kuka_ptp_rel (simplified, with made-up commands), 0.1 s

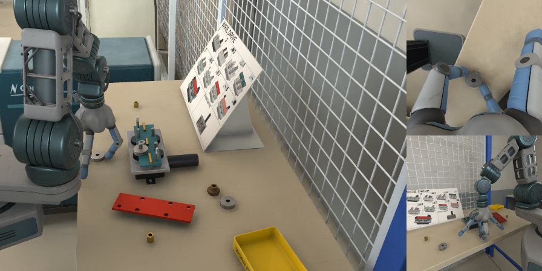R joints 34 -84 8 137 0 36 89, 367 112 20, 0 0 -100, 79 -62 0, 42, tips 0 -31 158, 124 0 139, 0 31 157, -124 0 138. Torso joints 576. Base. Camera 24 -908 773, 48 69 -54, 84 -54 6

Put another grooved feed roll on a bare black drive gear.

PTP_REL {A1 -0.13, A2 0.09, A3 0.26, A4 -0.13, A5 0.00, A6 -0.10, A7 0.04}
